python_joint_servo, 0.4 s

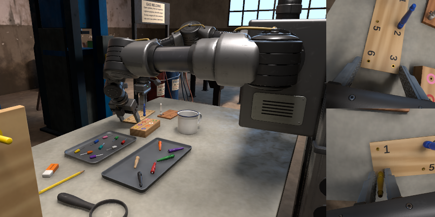R joints 100 15 -127 57 -65 26 -55, 662 -263 28, 0 0 -100, -17 99 0, 18. L joints 89 -1 -111 57 -41 24 71, 632 -82 17, 2 -53 -85, -100 -4 0, 75. Torso joints 654. Base. Camera 55 825 397, 40 -87 -29, -91 -42 0
right.servo_j([1.737, 0.265, -2.219, 0.998, -1.131, 0.453, -0.958])
right.gripper.move(0.018)
left.servo_j([1.560, -0.018, -1.940, 0.990, -0.713, 0.424, 1.247])
left.gripper.move(0.075)
torso.move(0.654)
base.move(0.000, 0.000, 0.000)

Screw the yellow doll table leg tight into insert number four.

right.servo_j([1.734, 0.260, -2.240, 0.990, -1.112, 0.472, -1.869])
left.servo_j([1.557, -0.021, -1.943, 0.984, -0.712, 0.425, 1.246])
left.gripper.move(0.070)
torso.move(0.655)
